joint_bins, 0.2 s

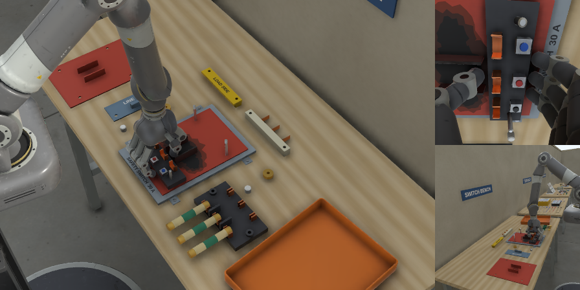R joints 4 43 14 130 -47 16 -144, 428 63 899, -4 -1 -100, -99 -16 4, 65, tips 0 -46 176, 30 42 178, 0 42 178, -30 42 178. Torso joints 909. Base. Camera 136 -1093 2293, 25 61 -75, 91 -42 -4

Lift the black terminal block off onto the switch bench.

127 128 126 129 127 125 130 67 128 130 128 128 126 128 128 126 128 128 126 128 128 128 128 128
